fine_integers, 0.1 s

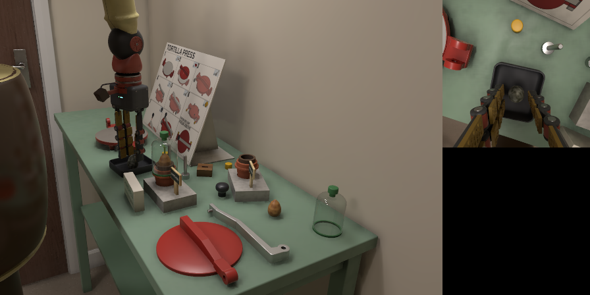R 448 -36 52, 0 0 -100, 0 -100 0, 39. Camera -172 -760 431, 76 54 -36, 59 -81 3
44811,-3602,5213,31377,-26,19,3891

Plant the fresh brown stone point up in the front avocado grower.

44849,-4039,8767,31369,110,3,4593
